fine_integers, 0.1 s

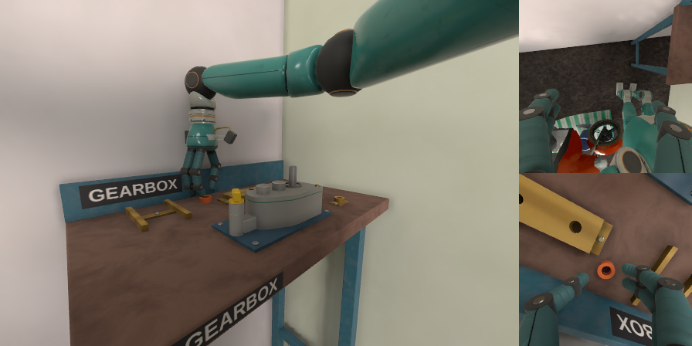R 641 -217 35, -3 2 -100, -62 78 4, 46, tips 0 -32 145, 12 31 146, -12 31 147. L 366 329 344, 0 0 -100, 0 -100 0, 126, tips 0 75 145, 12 -74 147, -12 -74 147. Base. Head -34 10. Camera 170 -52 150, 81 -56 -17, -57 -82 0
64145,-21745,3539,10238,-29497,-489,4644,0,-3246,14518,1151,3086,14644,-1152,3129,14659,36587,32851,34446,-31414,-5,-10,12610,0,7514,14544,1152,-7407,14654,-1151,-7407,14654,0,0,0,-6009,1664

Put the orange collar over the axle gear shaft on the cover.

64146,-21790,3533,10264,-29562,-465,4672,0,-3290,14497,1152,3122,14651,-1152,3198,14624,36574,32842,34451,-31417,-4,-11,12610,0,7514,14544,1152,-7407,14654,-1151,-7407,14654,0,4,1,-6003,1664
